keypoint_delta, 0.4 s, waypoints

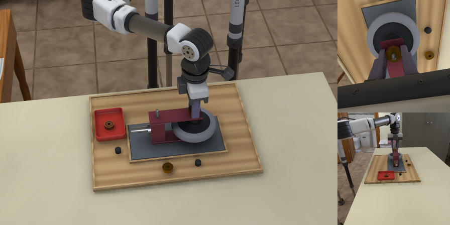R 56 1099 1053, 0 100 -1, 18 0 -98, 27. Base. Camera 1227, -1 73 69, 100 1 0

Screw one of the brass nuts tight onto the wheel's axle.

R498500500525500468479500533 B500500500
